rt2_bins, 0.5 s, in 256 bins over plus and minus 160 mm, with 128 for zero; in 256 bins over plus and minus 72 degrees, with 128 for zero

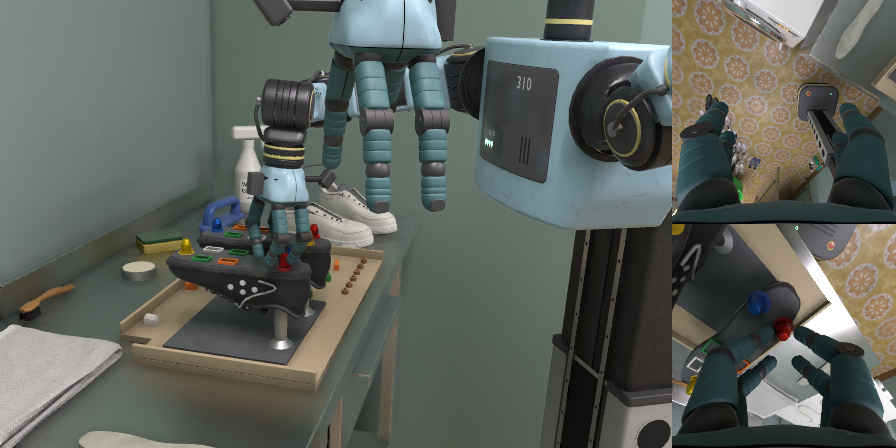R 430 -98 1081, 8 3 -100, -36 93 0, 19, tips 18 -18 131, 19 18 131, -19 16 130, -19 -16 130. L 430 389 1311, 0 0 -100, 0 -100 0, 112, tips 19 66 131, 19 -66 131, -19 -66 131, -19 66 131. Base. Camera 574 853 1413, -23 -93 -28, -97 23 3

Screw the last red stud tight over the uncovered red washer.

0 117 135 128 128 128 224 211 128 128 128 128 128 128 128 128 128 128 128 128 128 128 128 128 128 128 0 128 128 128 128 128 128 128 128 128 128 128 128 128 128 128
